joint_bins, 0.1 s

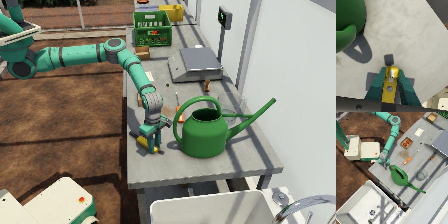R joints 36 94 101 84 85 79 -24, 247 -637 918, 0 0 -100, -100 8 0, 31. Camera -404 -1224 1826, 62 48 -62, 61 -79 0

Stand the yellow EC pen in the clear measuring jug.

128 129 127 129 127 129 128 0
